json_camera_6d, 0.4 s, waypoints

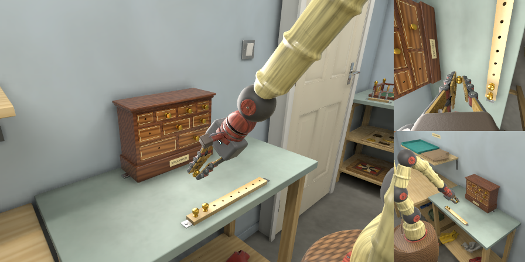R 6 113 738, -45 62 64, 54 76 -36, 15. Base. Camera 462, 0 -94 -35
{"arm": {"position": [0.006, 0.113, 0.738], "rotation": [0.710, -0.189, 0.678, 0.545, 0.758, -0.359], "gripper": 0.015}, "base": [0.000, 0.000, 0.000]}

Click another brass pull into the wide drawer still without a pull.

{"arm": {"position": [-0.050, 0.091, 0.791], "rotation": [0.692, -0.217, 0.689, 0.317, 0.948, -0.021], "gripper": 0.007}, "base": [0.000, 0.000, 0.000]}
